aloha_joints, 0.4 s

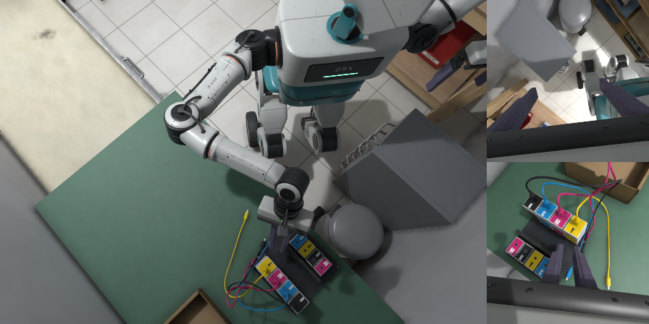R joints 108 44 -95 98 -104 84 85, 592 -238 120, 49 -12 -86, -47 -87 -15, 20. L joints 23 132 20 124 -32 99 -142, 226 297 245, 0 0 -100, 0 -100 0, 128. Torso joints 233. Base. Camera 582 -334 1038, -25 3 -97, 12 99 0
[0.395, 2.298, 0.347, 2.156, -0.551, 1.727, -2.485, 1.00, 1.882, 0.761, -1.655, 1.714, -1.818, 1.467, 1.488, 0.16, 0.233, 0.000, 0.000, 0.000]

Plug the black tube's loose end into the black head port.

[0.395, 2.299, 0.347, 2.157, -0.551, 1.726, -2.485, 1.00, 1.771, 0.899, -1.611, 1.676, -1.621, 1.393, 1.293, 0.16, 0.233, 0.000, 0.000, 0.000]
